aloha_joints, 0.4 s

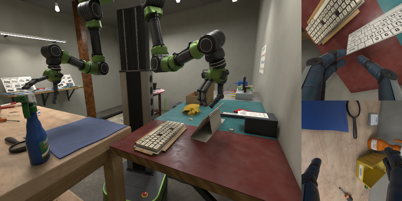R joints 6 -10 121 0 -112 0, 473 -262 195, 64 -7 -77, 76 -8 64, 126, tips 0 -75 146, 12 74 147, -12 74 147. L joints 49 6 100 -21 -100 -108, 360 533 154, 19 -26 -95, -55 77 -32, 22, tips 0 20 146, 12 -19 147, -12 -19 147. Torso joints 816. Base. Camera 978 506 296, -92 -33 -21, -33 94 -4
[0.853, 0.110, 1.745, -0.366, -1.748, -1.888, 0.18, 0.000, 0.020, 0.146, 0.012, -0.019, 0.147, -0.012, -0.019, 0.147, 0.106, -0.173, 2.120, 0.002, -1.950, 0.003, 1.00, 0.000, -0.075, 0.146, 0.012, 0.074, 0.147, -0.012, 0.074, 0.147, 0.816, 0.000, 0.000, 0.000]

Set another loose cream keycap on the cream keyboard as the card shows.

[1.005, 0.232, 1.425, -0.288, -1.768, -1.401, 0.18, 0.000, 0.021, 0.146, 0.012, -0.019, 0.146, -0.012, -0.019, 0.147, 0.106, -0.174, 2.120, 0.001, -1.950, 0.004, 1.00, 0.000, -0.075, 0.146, 0.012, 0.074, 0.147, -0.012, 0.074, 0.147, 0.816, 0.000, 0.000, 0.000]
